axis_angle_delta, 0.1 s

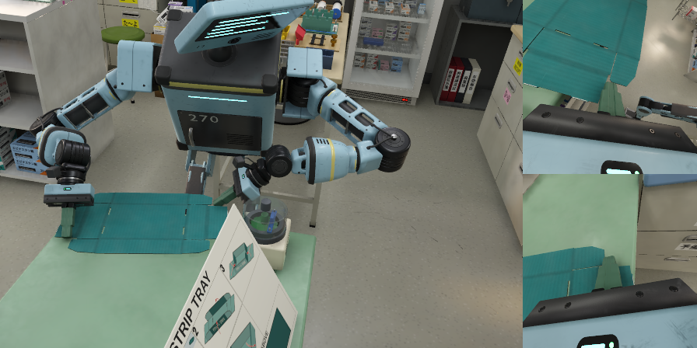R 580 -315 15, 78 14 -61, 17 -99 0, 0. L 393 35 6, 15 -75 -64, -98 -21 2, 0. Base. Camera 1446 173 824, -83 -2 -56, -6 100 6

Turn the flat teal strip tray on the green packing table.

right position: -3.8 -1.3 -0.8; rotation: -0.05 0.61 -0.79 3.3
left position: 2.3 1.6 0.0; rotation: 0.05 -0.04 1.00 5.4; gripper: 0.0
base: 0.0 0.0 0.0
